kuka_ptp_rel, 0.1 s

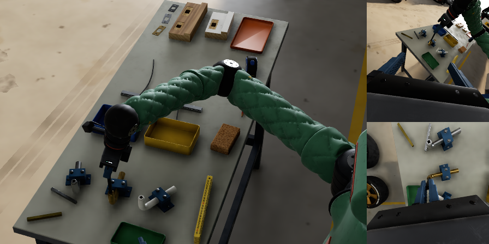R joints 88 48 -69 112 -98 102 62, 756 -207 165, 25 0 -97, -1 -100 0, 7. L joints 53 41 -21 129 -93 75 14, 647 119 262, 36 -81 -46, -87 -47 17, 110. Torso joints 513. Camera 374 901 1425, 11 -72 -68, -99 -15 0

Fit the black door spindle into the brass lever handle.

R: PTP_REL {A1 -0.10, A2 0.04, A3 -0.04, A4 0.08, A5 -0.09, A6 -0.08, A7 0.03}
R: GRIP(0.1)
